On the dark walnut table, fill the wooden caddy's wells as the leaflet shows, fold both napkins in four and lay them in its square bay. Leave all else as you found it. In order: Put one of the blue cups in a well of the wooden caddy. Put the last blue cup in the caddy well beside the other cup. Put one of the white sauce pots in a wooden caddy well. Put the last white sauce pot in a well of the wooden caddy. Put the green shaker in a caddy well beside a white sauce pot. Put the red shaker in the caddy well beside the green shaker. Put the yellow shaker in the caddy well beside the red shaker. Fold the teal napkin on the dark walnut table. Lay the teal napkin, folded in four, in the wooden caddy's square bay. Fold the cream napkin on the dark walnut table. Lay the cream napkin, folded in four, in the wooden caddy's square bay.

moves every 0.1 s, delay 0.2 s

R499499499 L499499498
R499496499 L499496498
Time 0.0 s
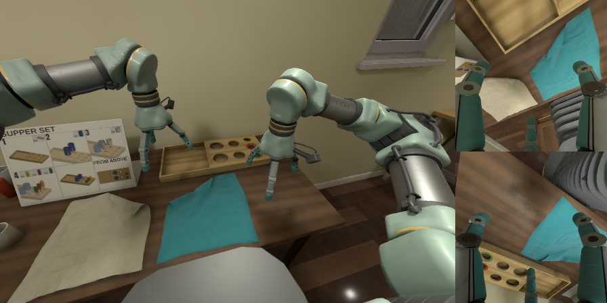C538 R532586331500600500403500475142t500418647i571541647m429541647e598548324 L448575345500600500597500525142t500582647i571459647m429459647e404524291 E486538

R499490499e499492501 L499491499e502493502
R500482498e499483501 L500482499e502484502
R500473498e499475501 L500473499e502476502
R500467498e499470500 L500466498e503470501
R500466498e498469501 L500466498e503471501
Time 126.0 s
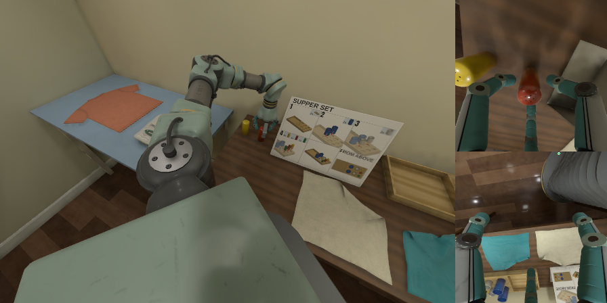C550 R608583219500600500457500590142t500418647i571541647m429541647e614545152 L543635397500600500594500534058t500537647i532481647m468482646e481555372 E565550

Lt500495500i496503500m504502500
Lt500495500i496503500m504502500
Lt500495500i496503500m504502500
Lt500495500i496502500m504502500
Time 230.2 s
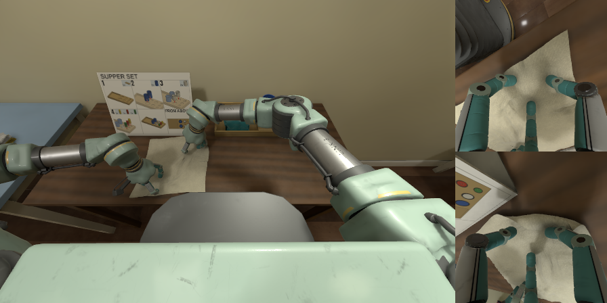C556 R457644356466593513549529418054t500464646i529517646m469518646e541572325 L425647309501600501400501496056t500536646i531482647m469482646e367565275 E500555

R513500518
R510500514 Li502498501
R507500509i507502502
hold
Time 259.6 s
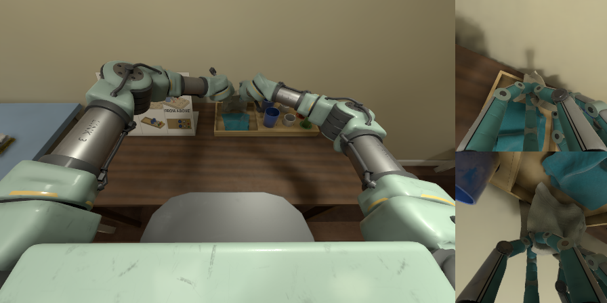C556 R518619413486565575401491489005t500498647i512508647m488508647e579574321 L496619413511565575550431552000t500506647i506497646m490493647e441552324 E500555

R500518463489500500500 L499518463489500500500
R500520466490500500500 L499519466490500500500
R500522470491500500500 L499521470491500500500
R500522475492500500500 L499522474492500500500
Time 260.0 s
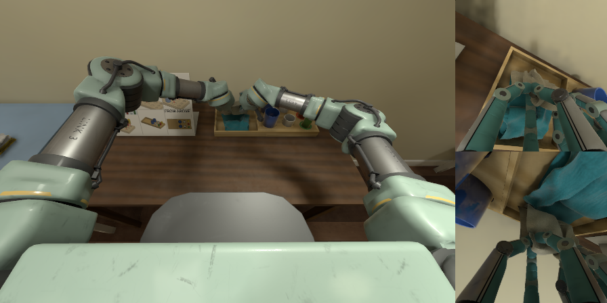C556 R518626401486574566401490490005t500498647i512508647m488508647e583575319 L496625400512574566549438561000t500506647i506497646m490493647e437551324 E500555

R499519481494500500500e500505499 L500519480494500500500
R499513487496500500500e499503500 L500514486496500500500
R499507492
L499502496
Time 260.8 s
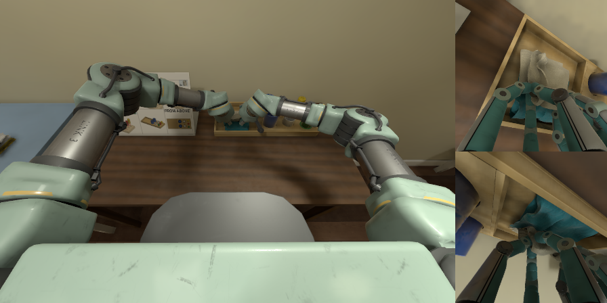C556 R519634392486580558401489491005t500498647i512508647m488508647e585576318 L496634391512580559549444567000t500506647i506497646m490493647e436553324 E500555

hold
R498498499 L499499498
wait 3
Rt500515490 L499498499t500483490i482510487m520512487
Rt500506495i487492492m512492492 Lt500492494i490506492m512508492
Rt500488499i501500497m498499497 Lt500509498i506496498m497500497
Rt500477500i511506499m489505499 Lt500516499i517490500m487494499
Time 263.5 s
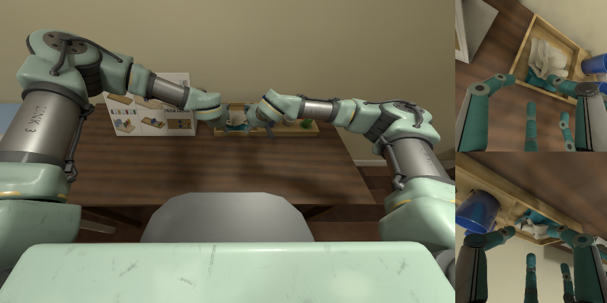C556 R527619365486582556401489492060t500462646i533519647m467519646e603566312 L487619364511582556550446568060t500538646i533481647m467481647e420536320 E500555

R545485462488500497500e537481473 L443485462488499503500
R547484464488500497500e537480470 L441485464487500503500
R548484465487500497500 L440485464487500503500
R548484466487500497500 L440484465487500503500e448480461
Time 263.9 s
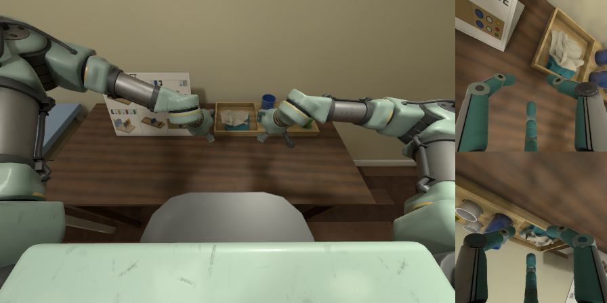C556 R540615353489587548401491493060t500462646i533519647m467519646e615559304 L472615352509587548550454573060t500538646i533481647m467481647e404529311 E500555

R547484467487500497500 L441485466487500503500e450490460
R543485469488500497500 L445485468488500502500e452496459
R535488475490500498500 L456489474490500502500e463502467
R525491482493500499500 L468492481493500502500e472504475
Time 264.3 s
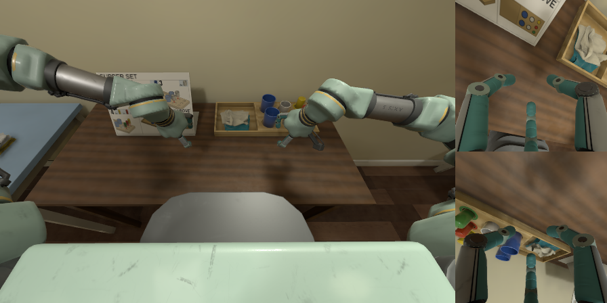C556 R556610343492593535400494494060t500462646i533519647m467519646e627553293 L453610340507593535552467579060t500538646i533481647m467481647e387525298 E500555

R514495489496500499500 L482495489496500501500e486505487
R507497495
hold
L499499499
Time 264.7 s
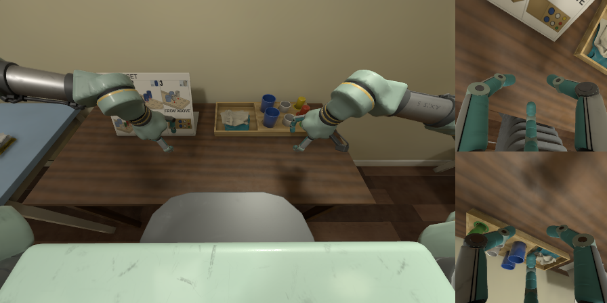C556 R565608337493596528400495494060t500462646i533519647m467519646e631551288 L443608334506596528552474581060t500538646i533481647m467481647e380526291 E500555

hold
hold
hold
hold
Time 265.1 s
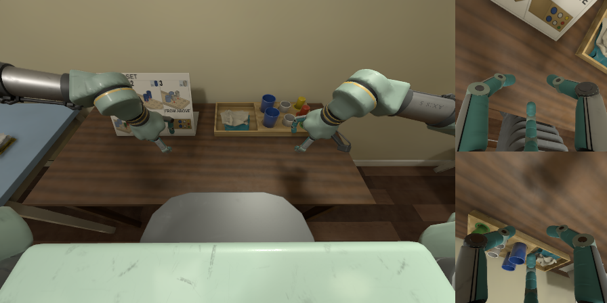C556 R565608337494596527400495494060t500462646i533519647m467519646e630551287 L442608334505596527552474581060t500538646i533481647m467481647e380526291 E500555

R500499499
hold
hold
hold
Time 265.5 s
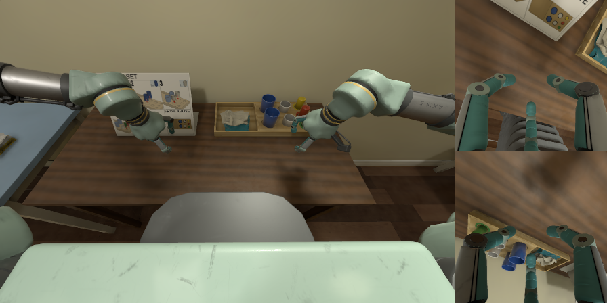C556 R565608337494596527400495494060t500462646i533519647m467519646e630551287 L442608334505596527552474581060t500538646i533481647m467481647e380526291 E500555

hold
hold
hold
hold
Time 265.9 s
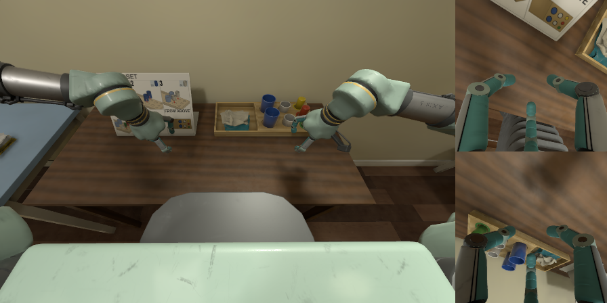C556 R565608337494596527400495494060t500462646i533519647m467519646e630551287 L442608334505596527552474581060t500538646i533481647m467481647e380526291 E500555

done
